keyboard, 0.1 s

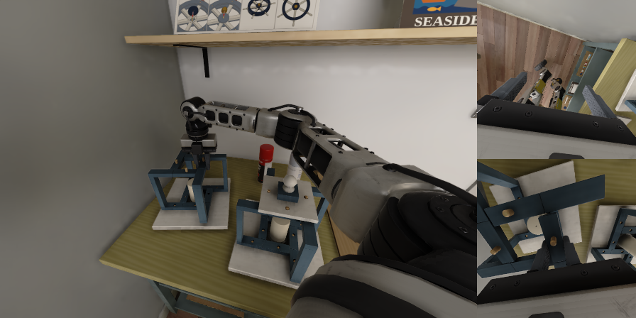R -130 342 475, 0 100 0, 100 0 0, 26. L -350 286 -45, 0 100 0, 17 0 98, 110. Base. Head -40 33. Camera 1363, 0 55 84, 100 0 0

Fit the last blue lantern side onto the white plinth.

R> f1 x26
